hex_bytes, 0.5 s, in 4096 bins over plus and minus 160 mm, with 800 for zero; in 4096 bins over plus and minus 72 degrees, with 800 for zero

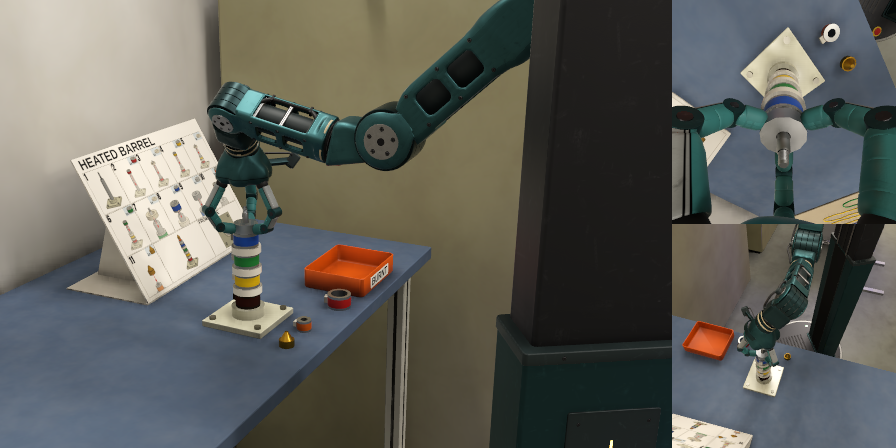R -155 484 1395, 0 100 0, -9 0 -100, 35, tips 0 -26 136, 22 13 136, -22 13 136. Base. Camera 652, 0 32 95, 100 0 0

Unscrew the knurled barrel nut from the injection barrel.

8057FF7FD7FF80926DDCC80080080080C7FF8037F47FF802800800800
